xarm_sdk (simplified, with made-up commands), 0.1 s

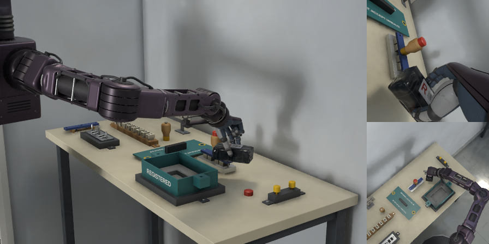R 515 -435 102, 28 -21 -94, 83 54 13, 51, tips 13 8 105, 20 71 106, 5 71 105, -8 34 50, -18 33 46. Base. Camera -501 -1494 585, 60 75 -27, 78 -62 -1
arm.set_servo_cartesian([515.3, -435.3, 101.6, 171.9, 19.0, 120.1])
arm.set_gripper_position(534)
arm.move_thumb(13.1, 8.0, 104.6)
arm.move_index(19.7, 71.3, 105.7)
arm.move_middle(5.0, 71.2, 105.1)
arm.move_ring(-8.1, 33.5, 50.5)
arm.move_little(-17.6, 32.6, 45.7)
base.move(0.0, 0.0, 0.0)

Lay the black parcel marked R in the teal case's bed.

arm.set_servo_cartesian([473.7, -416.2, 119.1, 171.9, 19.0, 110.6])
arm.set_gripper_position(381)
arm.move_thumb(13.6, 24.3, 103.4)
arm.move_index(19.0, 63.9, 105.5)
arm.move_middle(5.1, 63.1, 104.1)
arm.move_ring(-8.1, 33.5, 48.5)
arm.move_little(-17.6, 33.6, 43.7)
